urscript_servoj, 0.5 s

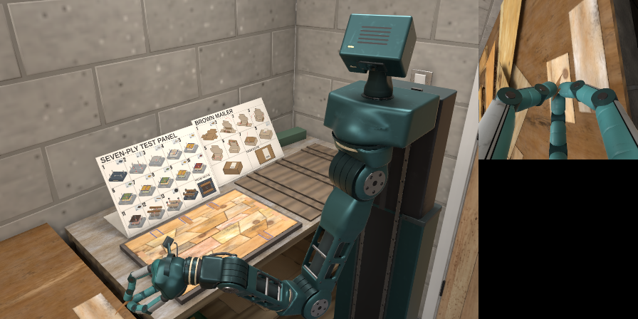R joints 18 15 120 -44 -49 -144, 552 -271 173, 58 -58 -58, -32 49 -81, 3, tips 0 -11 152, 8 5 152, -8 5 152. Torso joints 577. Base. Camera 860 420 867, -62 -65 -44, -71 70 -3
servoj([0.3149, 0.2568, 2.0976, -0.7658, -0.8536, -2.5212])
rq_move(249)
set_thumb([0.000, -0.011, 0.152])
set_index([0.008, 0.005, 0.152])
set_middle([-0.008, 0.005, 0.152])
set_torso([0.577])
set_base([0.000, 0.000, 0.0000])

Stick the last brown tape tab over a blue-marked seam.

servoj([0.3202, 0.2584, 2.0958, -0.7587, -0.8513, -2.5254])
rq_move(252)
set_thumb([0.000, -0.010, 0.151])
set_index([0.008, 0.005, 0.151])
set_middle([-0.007, 0.004, 0.151])
set_base([0.005, 0.000, -0.0814])
